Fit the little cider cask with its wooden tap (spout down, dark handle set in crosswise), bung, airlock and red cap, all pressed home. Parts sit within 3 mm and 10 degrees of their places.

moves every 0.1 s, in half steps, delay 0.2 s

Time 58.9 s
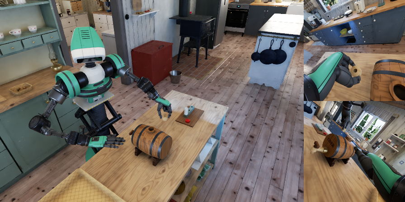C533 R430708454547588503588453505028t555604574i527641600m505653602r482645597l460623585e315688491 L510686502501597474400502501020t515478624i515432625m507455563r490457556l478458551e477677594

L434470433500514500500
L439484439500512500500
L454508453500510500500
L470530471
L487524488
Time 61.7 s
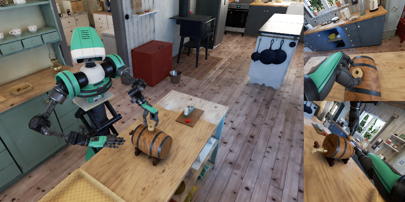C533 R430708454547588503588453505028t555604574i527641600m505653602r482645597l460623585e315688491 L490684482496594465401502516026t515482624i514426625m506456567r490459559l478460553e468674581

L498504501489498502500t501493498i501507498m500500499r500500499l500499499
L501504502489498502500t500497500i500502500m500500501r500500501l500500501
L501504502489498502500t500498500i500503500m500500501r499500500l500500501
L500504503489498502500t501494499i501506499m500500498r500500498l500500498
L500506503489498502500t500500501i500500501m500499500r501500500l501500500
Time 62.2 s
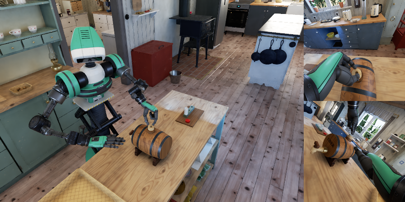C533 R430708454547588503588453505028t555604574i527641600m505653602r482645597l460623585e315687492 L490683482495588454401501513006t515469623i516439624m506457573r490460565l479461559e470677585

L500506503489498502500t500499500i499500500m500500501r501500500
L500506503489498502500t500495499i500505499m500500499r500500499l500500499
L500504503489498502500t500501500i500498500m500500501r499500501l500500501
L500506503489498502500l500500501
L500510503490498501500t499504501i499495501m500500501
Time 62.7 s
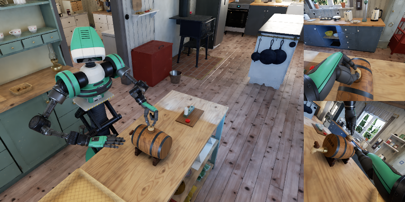C533 R430708454547588503588453505028t555604574i527641600m505653602r482645597l460623585e315687492 L490684482494583444401501511002t516466624i516442625m506456574r491460565l479461559e471682589

L500516500493498501500
L500520500
L500530500
L502540499501500502500
L500550497
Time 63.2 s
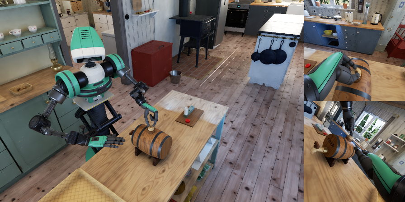C533 R430708455547588503588453505028t555604574i527641600m505653602r482645597l460623585e315687492 L490686482494578437400501510005t516467624i516439625m506456574r490460566l479461560e470686592

L500550497
L500548494t498495499i500505499m500500499r500500499l500500499
Lt498490497i500510497m500500497r500500497l500500497
Lt498487496i501513496l501500497
L499542493m500500497
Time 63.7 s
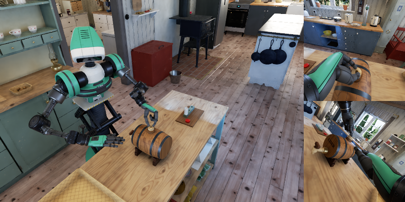C533 R429708455547588503588452505028t555604574i527641600m505653602r482645597l460623585e315687492 L490686483495576435401502510005t519467624i517439625m506456574r490460566l479461560e470688594

L495516494t498501500i499503499m500500499l501500500
L493488498t499510502i498496501m500500502r500500502l500500501e507484489
L512470514t499520503i498486502m500500504l500500502e515480503
L537456534t499523503i498479502m500500502r500500502e523482520
L560472554498500501500t500519502i499483501m500500501e527494540
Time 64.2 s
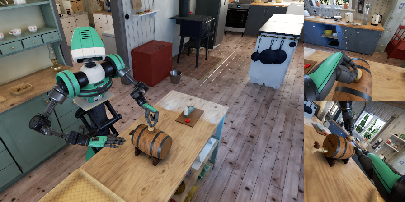C533 R430708455547588503588453505028t555604574i527641600m505653602r482645597l460623585e315688491 L490686482494578437400501510000t516460622i517443623m506456571r490460564l479461557e471687593

L573496567l500500501e528508557
L578510570497498500500t500504500e525512566
L579510567i500499500e522510566
L576508567e518506564
L576510570498500501500e515506564
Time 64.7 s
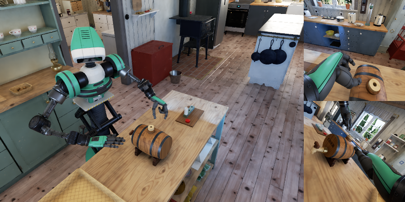C533 R430708455547588503588453505028t555604574i527641600m505653602r482645597l460623585e315688492 L506682496494577436400500509030t515484625i515422625m506456574r490460566l479461560e478686604

L574512571497498500500e512504566
L571516574497498500500
L568516576494498500500
L563520580494498500500
L558524582494498500500
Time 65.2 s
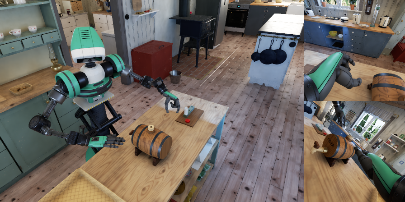C533 R430708454547588503588453505028t555604574i527641600m505653602r482645597l460623585e315688491 L527685515495576435400500508030t515485625i515422625m506456574r490460566l479461560e482687622

L554526585494496500500
L549528587493496501500e490500580
L544532588490496501500e487496583
L537536589490496501500
L531538592490494501500
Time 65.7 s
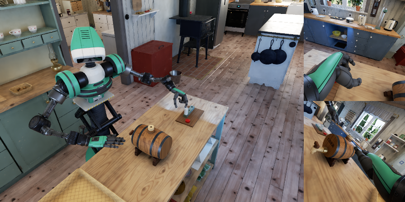C533 R430708454547588503588453505028t555604574i527641600m505653602r482645597l460623585e315688491 L542691537497572430400501506030t515485625i515422625m506456574r490460566l479461560e480689642

L527540593490494501500
L524542593489496499500
L524544590489494499500
L523548588490494501500
L522554578490496501500
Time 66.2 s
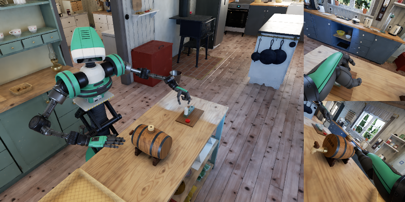C533 R430708454547588503588453505028t555604574i527641600m505653602r482645597l460623585e315688491 L551702562499564424400501502030t515485625i515422625m506456574r490460566l479461560e473687664

L521558564490496501500e479490531
L514558535492496499500
L511552509
L505534496498498501500
L502510496
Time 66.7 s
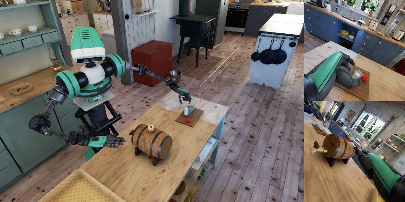C533 R430708455547588503588453505028t555604574i527641600m505653602r482645597l460623585e315688491 L557716579502557418400501497030t515485625i515422625m506456574r490460566l479461560e467685674

hold
hold
hold
L500514487
L499526477
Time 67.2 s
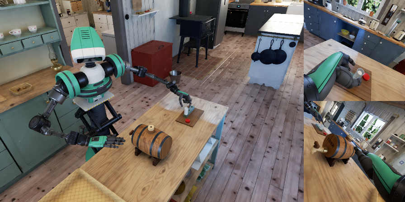C533 R430708454547588503588453505028t555604574i527641600m505653602r482645597l460623585e315688491 L558720579503556417400500497030t515485625i515422625m506456574r490460566l479461560e467687672

L499530472
L500526476t500497500i500503500
L500518484t500494500i500505500
L499508493
L500504497t500495500i500505500
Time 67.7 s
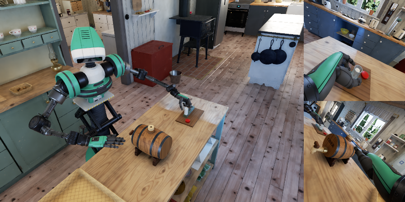C533 R430708454547588503588453505028t555604574i527641600m505653602r482645597l460623585e315688491 L558726574503556417400500497030t515484625i515422625m506456574r490460566l479461560e467692667

Lt500496500i500504500
Lt500496500i500504500
Lt500496500i500504500
Lt500495500i500504500
Lt500495500i500505500
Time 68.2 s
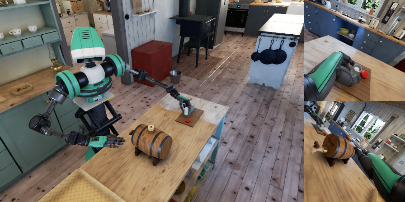C533 R430708454547588503588453505028t555604574i527641600m505653602r482645597l460623585e315688491 L558727573503556417400500497019t516477625i515430625m506456574r490460566l479461560e467693666

Lt500499500i500501500
Lt500494498i501506498r500500499l500500499
L500494500t500489497i501511497m500500497r500500497l501500497
L500472500t501486496i502514496
L499450498m500500497r500500497l501499497
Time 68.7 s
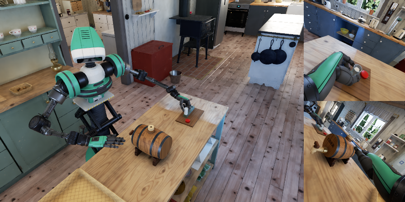C533 R430708454547588503588453505028t555604574i527641600m505653602r482645597l460623585e315688491 L558727573503556417400500497014t516474625i515432625m506456574r490460566l479461559e467693666

L493440492t502486496m500500497r500500497l501500497
L483440480i501514496m500500497l500500498
L466444458501500502500m500500497r500500497l500500498
L452450435
L444452422t501487497m500500497r500499497l500499498
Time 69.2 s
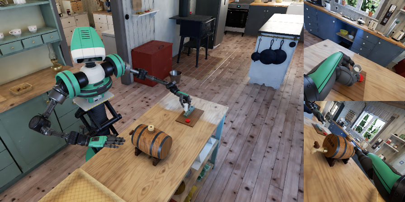C533 R430708455547588503588453505028t555604574i527641600m505653602r482645597l460623585e315688491 L556715571503556418400500496012t515472624i516433625m507456569r490460561l479461555e467691667

L441454419
L440454417
L441452419500498500500m500499497r500499499l500499499e510520447
L439452420
L439454420
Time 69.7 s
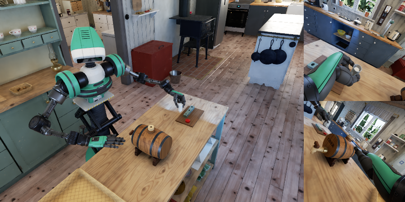C533 R430708454547588503588453505028t555604574i527641600m505653602r482645597l460623585e315688491 L541702551503557418400500496013t515472624i515433625m507456565r490459558l479460552e468698657

L440456417r500499499l500499499
L440454417500500500500
L439454420
L439454420r499499499e511496417
L441452419500498500500e508488414
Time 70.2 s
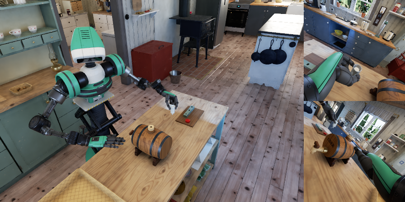C533 R430708454547588503588453505028t555604574i527641600m505653602r482645597l460623585e315688491 L525690529504557418400500495013t515472624i515433625m507455563r490458556l478458551e470702638

L442454420e503486411
L439454420e498482409
L439456420e494478410
L441454419500500500500e488470410
L439458420e496458419
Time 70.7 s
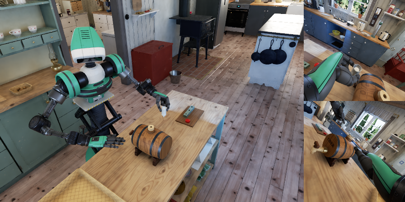C533 R430708454547588503588453505028t555604574i527641600m505653602r482645597l460623585e315688491 L508677508505557418400500493013t515472624i515433625m507455563r490457556l478458551e471700615

L442470423500498500500e510444438
L449484431e518438453
L461506449e512458471
L475528468e500488487
L488524486e496502495
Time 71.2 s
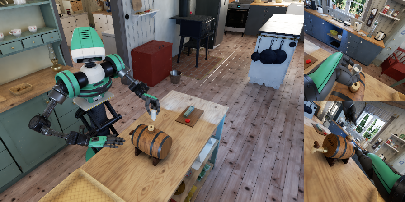C533 R430708454547588503588453505028t555604574i527641600m505653602r482645597l460623585e315687491 L493668486506557418400500492013t515472624i515433625m507455563r490457556l478458551e472687595

L496508495
hold
hold
L498508501501500502500
L500516503503500500500
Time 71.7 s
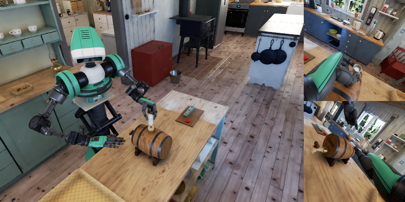C533 R430708454547588503588453505028t555604574i527641600m505653602r482645597l460623585e315688491 L489672482506557418400499492013t515472624i515433625m507455563r490457556l478458551e472686593

L501518502
L500516500
L500516500
L500516500
L500516500
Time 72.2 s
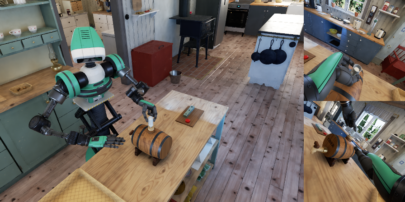C533 R430708454547588503588453505028t555604574i527641600m505653602r482645597l460623585e315688491 L489677482506558419400499492013t515472624i515433625m507455563r490457556l478458551e471687594

L498514501
L500508503t500487496
hold
hold
hold
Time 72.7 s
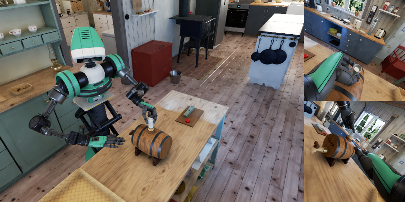C533 R430708454547588503588453505028t555604574i527641600m505653602r482645597l460623585e315688491 L489680482506558419400500492013t515472624i515433625m507455563r490457556l478458551e471689595

L500500500t500493499i501507499
L500496500t500500501i500500501
L500494500t500501500i500499500
L500490500t500501499i500499499
L500478500503500500500t500502499i500498499
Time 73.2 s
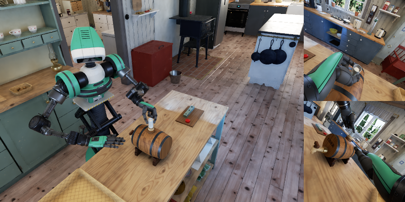C533 R430708454547588503588453505028t555604574i527641600m505653602r482645597l460623585e315688491 L489679482506558419400499492015t515474625i515432626m507455563r490457556l478458551e471689595

L500464500508500501500t500503500i500497500
L500454500511500501500t500505500i500495500m500501504r500500503l501502502e509462477
L500454500514500501500t500498501i500501501m499501512r500502510l501503509
L501470502514500501500t500494500i500508500
L500488500511500501500t500490500i501512500m500500507
